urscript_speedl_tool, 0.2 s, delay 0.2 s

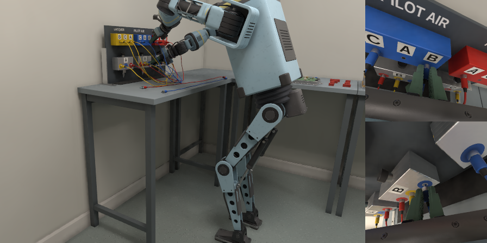R -188 151 1882, -87 47 11, 41 59 70, 11. L -193 13 1879, -63 58 51, 52 -17 84, 11. Base. Camera 1107, 1 28 96, 100 -3 0

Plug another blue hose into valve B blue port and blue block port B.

speedl(in_tool([0.000, 0.000, 0.000, 0.00, 0.00, 0.00]), a=5) # right
rq_move(254) # right
speedl(in_tool([0.000, 0.000, 0.000, 0.00, 0.00, 0.00]), a=5) # left
rq_move(254) # left
set_base([0.000, 0.000, 0.00])
